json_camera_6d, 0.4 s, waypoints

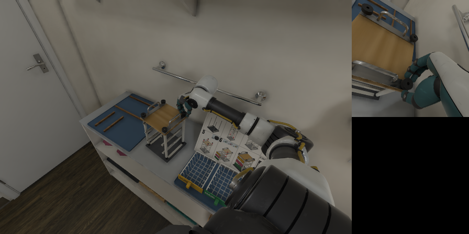R 44 -22 801, 1 73 69, -59 -55 59, 24, tips 14 28 124, 24 67 125, 6 67 125, -10 41 58, -22 40 52. Base. Head -43 43. Camera 786, 0 -73 -68
{"arm": {"position": [0.044, -0.022, 0.801], "rotation": [-0.806, 0.413, -0.424, -0.592, -0.547, 0.591], "gripper": 0.024, "thumb": [0.014, 0.028, 0.124], "index": [0.024, 0.067, 0.125], "middle": [0.006, 0.067, 0.125], "ring": [-0.010, 0.041, 0.058], "little": [-0.022, 0.040, 0.052]}, "base": [0.000, 0.000, 0.000], "head": [-0.751, 0.750]}

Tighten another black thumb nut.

{"arm": {"position": [0.043, -0.023, 0.801], "rotation": [-0.305, 0.652, -0.694, -0.952, -0.202, 0.230], "gripper": 0.019, "thumb": [0.015, 0.032, 0.124], "index": [0.024, 0.068, 0.125], "middle": [0.006, 0.063, 0.125], "ring": [-0.010, 0.040, 0.066], "little": [-0.021, 0.039, 0.059]}, "base": [0.000, 0.000, 0.000], "head": [-0.749, 0.748]}
